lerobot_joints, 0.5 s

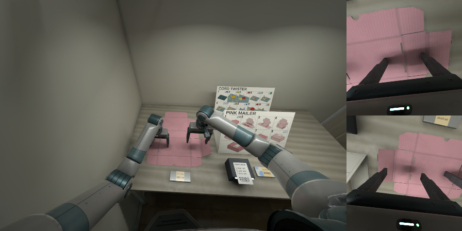R joints 38 32 -52 100 -131 98 -123, 554 -199 87, 0 3 -100, 14 99 3, 110. L joints 28 -2 -28 77 11 -102 21, 590 51 15, 0 0 -100, 14 99 0, 110. Torso joints 881. Base. Camera 127 -7 806, 68 -6 -73, -9 -100 0
{"right_j1.pos": 37.6, "right_j2.pos": 31.8, "right_j3.pos": -51.6, "right_j4.pos": 99.8, "right_j5.pos": -130.7, "right_j6.pos": 98.3, "right_j7.pos": -122.8, "right_grip.pos": 86, "left_j1.pos": 27.7, "left_j2.pos": -2.2, "left_j3.pos": -28.3, "left_j4.pos": 76.9, "left_j5.pos": 11.3, "left_j6.pos": -102.5, "left_j7.pos": 20.8, "left_grip.pos": 86, "t1.pos": 881.0, "forward.pos": 0.0, "left.pos": 0.0, "turn_left.pos": 0.0}

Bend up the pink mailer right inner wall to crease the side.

{"right_j1.pos": 33.1, "right_j2.pos": 35.5, "right_j3.pos": -50.6, "right_j4.pos": 95.2, "right_j5.pos": -131.5, "right_j6.pos": 90.4, "right_j7.pos": -129.3, "right_grip.pos": 86, "left_j1.pos": 27.2, "left_j2.pos": -2.2, "left_j3.pos": -28.6, "left_j4.pos": 73.9, "left_j5.pos": 10.9, "left_j6.pos": -99.0, "left_j7.pos": 20.5, "left_grip.pos": 86, "t1.pos": 879.9, "forward.pos": 0.0, "left.pos": -0.1, "turn_left.pos": 0.0}
